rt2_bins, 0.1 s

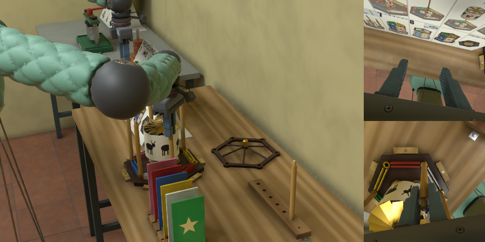R 618 -251 185, 0 0 -100, -73 -69 0, 13. L 606 224 272, 0 0 -100, 0 -100 0, 50. Base. Camera 192 -1670 920, 28 86 -43, 94 -33 -4

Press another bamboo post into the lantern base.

0 128 128 126 128 128 128 255 128 128 128 128 128 128 138 128 128 128
